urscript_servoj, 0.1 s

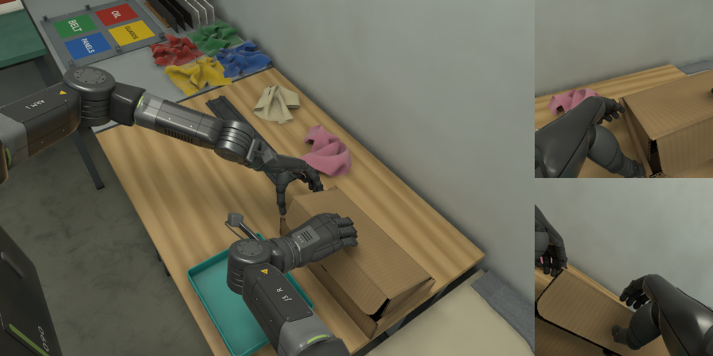R joints 81 22 -110 104 2 -80 108, 551 -37 137, 56 -1 -83, 83 -1 56, 42, tips 12 19 124, 21 76 125, 4 76 125, -13 76 122, -28 79 109. L joints 72 38 -91 83 55 -33 72, 591 112 81, 3 -48 -88, -100 -4 -1, 91, tips 15 6 124, 23 -102 125, 4 -99 125, -13 -100 122, -27 -97 106. Torso joints 378. Base. Camera 204 -342 841, 36 55 -76, 84 -54 0
servoj([1.4061, 0.3890, -1.9180, 1.8067, 0.0364, -1.3968, 1.8930]) # right
rq_move(143) # right
set_thumb([0.012, 0.019, 0.124]) # right
set_index([0.021, 0.076, 0.125]) # right
set_middle([0.004, 0.076, 0.125]) # right
set_ring([-0.013, 0.076, 0.122]) # right
set_little([-0.028, 0.079, 0.109]) # right
servoj([1.2512, 0.6696, -1.5936, 1.4470, 0.9589, -0.5794, 1.2621]) # left
rq_move(13) # left
set_thumb([0.015, 0.006, 0.124]) # left
set_index([0.023, -0.102, 0.125]) # left
set_middle([0.004, -0.099, 0.125]) # left
set_ring([-0.013, -0.100, 0.122]) # left
set_little([-0.027, -0.097, 0.106]) # left
set_torso([0.378])
set_base([0.000, 0.000, 0.0000])

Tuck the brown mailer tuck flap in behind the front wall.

servoj([1.3983, 0.3810, -1.9246, 1.7898, 0.0094, -1.3991, 1.9019]) # right
rq_move(153) # right
set_thumb([0.016, 0.022, 0.124]) # right
servoj([1.2458, 0.6542, -1.6048, 1.4217, 0.9812, -0.5764, 1.2414]) # left
rq_move(17) # left
set_thumb([0.015, 0.005, 0.124]) # left
set_index([0.021, -0.099, 0.125]) # left
set_middle([0.004, -0.100, 0.125]) # left
set_little([-0.028, -0.099, 0.104]) # left
set_base([0.000, 0.000, -0.0001])
